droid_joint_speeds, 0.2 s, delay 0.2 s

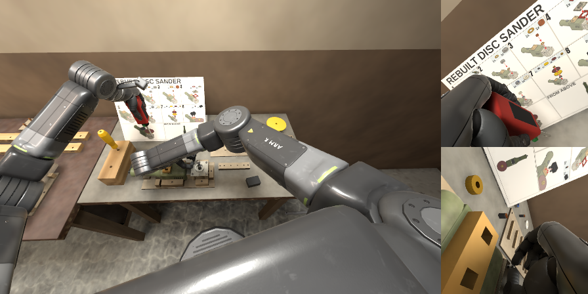R joints 73 -11 -111 68 52 -115 95, 421 -23 68, -25 -61 -75, 90 -43 5, 0, tips 17 34 106, 19 54 108, 6 43 71, -10 40 63, -21 40 56. L joints 67 28 -55 86 46 -79 34, 601 135 231, 0 0 -100, -98 19 0, 36, tips 15 -21 124, 21 -72 126, 4 -71 125, -12 -70 121, -28 -67 109. Torso joints 358. Base. Head -17 53. Camera 67 -20 640, 56 -18 -81, -30 -95 0

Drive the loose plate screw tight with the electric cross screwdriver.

[-0.01, 0.00, 0.00, 0.00, 0.00, 0.00, 0.00, 1.00, 0.000, 0.000, 0.000, 0.000, 0.000, 0.000, 0.000, 0.000, 0.000, 0.000, 0.000, 0.000, 0.000, 0.000, 0.000, 0.00, 0.00, 0.00, 0.01, 0.00, 0.00, 0.00, 0.78, 0.000, 0.000, 0.000, 0.000, 0.000, 0.000, 0.000, 0.000, 0.000, 0.000, 0.000, 0.000, 0.000, 0.000, 0.000, 0.000, 0.000, 0.000, 0.00, 0.00, 0.00]
